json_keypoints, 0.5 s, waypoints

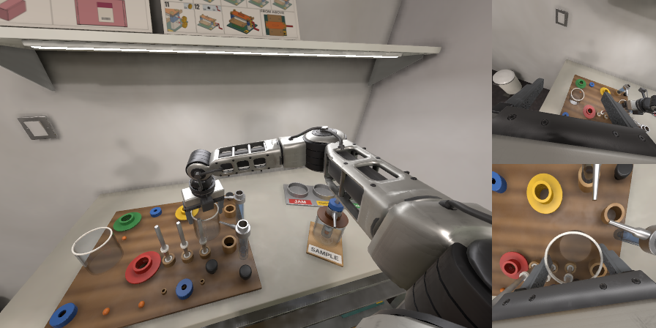R 514 -158 972, 20 -2 -98, -11 -99 0, 87. L 451 247 1309, 82 -17 -54, -20 -98 1, 110. Base. Head -34 29. Camera 116 -51 1372, 73 -49 -48, -55 -83 0
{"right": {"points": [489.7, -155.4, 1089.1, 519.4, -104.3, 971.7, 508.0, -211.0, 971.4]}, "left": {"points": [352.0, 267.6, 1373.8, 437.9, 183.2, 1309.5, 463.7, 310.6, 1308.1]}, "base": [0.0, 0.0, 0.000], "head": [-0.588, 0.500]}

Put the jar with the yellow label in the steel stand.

{"right": {"points": [494.2, -179.4, 1234.7, 530.7, -136.5, 1117.4, 504.4, -233.8, 1116.9]}, "left": {"points": [351.7, 267.7, 1373.8, 437.6, 183.3, 1309.6, 463.3, 310.7, 1308.2]}, "base": [-0.1, 0.0, 0.000]}
